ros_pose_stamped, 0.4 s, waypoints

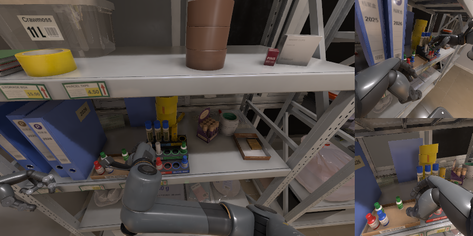R 447 188 1131, 30 63 -71, 94 -33 11, 31, tips 17 23 124, 26 71 125, 6 70 125, -13 40 66. L 305 427 1104, -21 -67 -71, -95 31 0, 35, tips 17 -21 124, 26 -72 125, 6 -73 125, -13 -40 66. Base. Camera 138 5 1535, 81 4 -58, 5 -100 0
right_pose: {position: {x: 0.4472, y: 0.1879, z: 1.1310}, orientation: {x: -0.742, y: -0.554, z: -0.335, w: 0.176}}
right_gripper: {position: 0.0307}
right_thumb: {thumb_x: 0.0170, thumb_y: 0.0233, thumb_z: 0.1239}
right_index: {index_x: 0.0257, index_y: 0.0706, index_z: 0.1247}
right_middle: {middle_x: 0.0056, middle_y: 0.0705, middle_z: 0.1246}
right_ring: {ring_x: -0.0131, ring_y: 0.0402, ring_z: 0.0664}
left_pose: {position: {x: 0.3050, y: 0.4266, z: 1.1043}, orientation: {x: 0.544, y: -0.747, z: 0.225, w: 0.308}}
left_gripper: {position: 0.0351}
left_thumb: {thumb_x: 0.0166, thumb_y: -0.0211, thumb_z: 0.1237}
left_index: {index_x: 0.0258, index_y: -0.0723, index_z: 0.1250}
left_middle: {middle_x: 0.0056, middle_y: -0.0730, middle_z: 0.1251}
left_ring: {ring_x: -0.0131, ring_y: -0.0402, ring_z: 0.0663}
base: {forward: 0.0000, left: 0.0000, turn_left: 0.000}

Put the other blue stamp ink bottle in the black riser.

right_pose: {position: {x: 0.4503, y: 0.2602, z: 1.1142}, orientation: {x: -0.708, y: -0.664, z: -0.201, w: 0.137}}
right_gripper: {position: 0.0302}
right_thumb: {thumb_x: 0.0172, thumb_y: 0.0241, thumb_z: 0.1234}
right_index: {index_x: 0.0254, index_y: 0.0701, index_z: 0.1247}
right_middle: {middle_x: 0.0056, middle_y: 0.0705, middle_z: 0.1245}
right_ring: {ring_x: -0.0134, ring_y: 0.0408, ring_z: 0.0660}
left_pose: {position: {x: 0.3051, y: 0.4267, z: 1.1042}, orientation: {x: 0.544, y: -0.747, z: 0.225, w: 0.308}}
left_gripper: {position: 0.0350}
left_thumb: {thumb_x: 0.0167, thumb_y: -0.0213, thumb_z: 0.1236}
left_index: {index_x: 0.0262, index_y: -0.0723, index_z: 0.1250}
left_ring: {ring_x: -0.0134, ring_y: -0.0408, ring_z: 0.0656}
